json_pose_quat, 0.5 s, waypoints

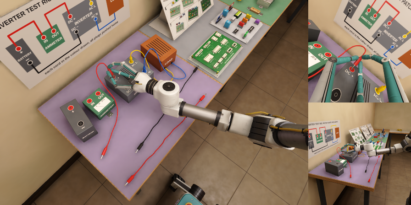R 738 -195 119, 97 18 -19, 20 -97 13, 12, tips 0 -10 199, 12 8 200, -10 8 199. Base. Camera 267 91 819, 28 -37 -88, -76 -65 3
{"arm": {"position": [0.738, -0.195, 0.119], "rotation": [0.016, -0.763, -0.120, -0.635], "gripper": 0.012, "thumb": [0.000, -0.010, 0.199], "index": [0.012, 0.008, 0.200], "middle": [-0.010, 0.008, 0.199]}, "base": [0.000, 0.000, 0.000]}

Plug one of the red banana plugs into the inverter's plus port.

{"arm": {"position": [0.731, -0.198, 0.108], "rotation": [0.022, -0.773, -0.115, -0.624], "gripper": 0.000, "thumb": [0.000, 0.001, 0.195], "index": [-0.002, -0.002, 0.193], "middle": [0.001, -0.001, 0.194]}}
